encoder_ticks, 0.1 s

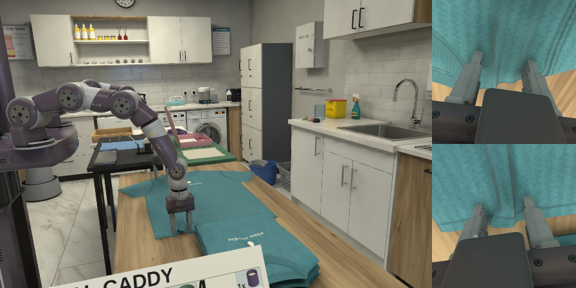R joints 16 74 14 65 1 27 -108, 510 -314 815, 0 1 -100, 100 2 0, 47. L joints 14 71 18 65 0 26 -104, 507 300 814, 0 0 -100, -100 0 0, 52. Torso joints 826. Base. Camera 370 -1300 1346, 27 94 -22, 96 -28 -4
2228,2890,2205,2790,2057,2356,825,47,2208,2857,2258,2782,2051,2340,861,52,826,0,0,2048

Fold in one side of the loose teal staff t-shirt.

2227,2897,2204,2785,2055,2358,826,46,2206,2862,2258,2779,2043,2338,871,47,825,0,0,2048
